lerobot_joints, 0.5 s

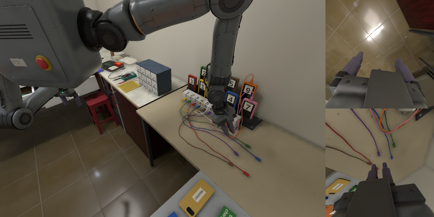R joints 15 110 -86 111 -27 -25 66, 74 -693 132, -12 -43 -90, 48 -81 32, 18. L joints -31 -2 8 129 14 -99 -22, 247 304 85, 0 0 -100, 0 -100 0, 94. Torso joints 486. Base. Camera -455 -502 672, 76 18 -62, 19 -98 -5
{"right_j1.pos": 15.5, "right_j2.pos": 110.1, "right_j3.pos": -86.4, "right_j4.pos": 110.6, "right_j5.pos": -27.3, "right_j6.pos": -25.1, "right_j7.pos": 65.6, "right_grip.pos": 20, "left_j1.pos": -30.8, "left_j2.pos": -2.1, "left_j3.pos": 7.6, "left_j4.pos": 129.0, "left_j5.pos": 14.5, "left_j6.pos": -98.5, "left_j7.pos": -22.0, "left_grip.pos": 100, "t1.pos": 486.5, "forward.pos": 0.0, "left.pos": 0.0, "turn_left.pos": 0.0}

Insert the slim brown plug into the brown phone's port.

{"right_j1.pos": 11.3, "right_j2.pos": 100.1, "right_j3.pos": -83.9, "right_j4.pos": 108.5, "right_j5.pos": -39.5, "right_j6.pos": -37.5, "right_j7.pos": 57.6, "right_grip.pos": 20, "left_j1.pos": -30.8, "left_j2.pos": -2.1, "left_j3.pos": 7.7, "left_j4.pos": 129.0, "left_j5.pos": 14.5, "left_j6.pos": -98.5, "left_j7.pos": -22.0, "left_grip.pos": 100, "t1.pos": 486.5, "forward.pos": 0.0, "left.pos": 0.0, "turn_left.pos": 0.0}
